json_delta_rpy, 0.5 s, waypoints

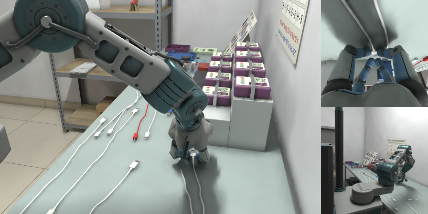R 614 363 829, -2 55 -84, -73 57 39, 20, tips 0 -25 157, 23 0 157, 0 14 157, -12 0 157. Base. Camera 731 -289 1276, -28 86 -44, 95 31 -1

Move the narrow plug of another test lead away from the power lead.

{"arm": {"position": {"x": -0.1, "y": -0.2, "z": 54.6}, "rotation": {"roll": -8.1, "pitch": -0.3, "yaw": -0.1}, "grip": 0.17, "thumb": {"thumb_x": 0.0, "thumb_y": 1.5, "thumb_z": -0.1}, "index": {"index_x": 0.4, "index_y": 0.0, "index_z": 0.0}, "middle": {"middle_x": 0.0, "middle_y": 9.7, "middle_z": 0.7}, "ring": {"ring_x": -12.0, "ring_y": 0.0, "ring_z": 0.6}}}
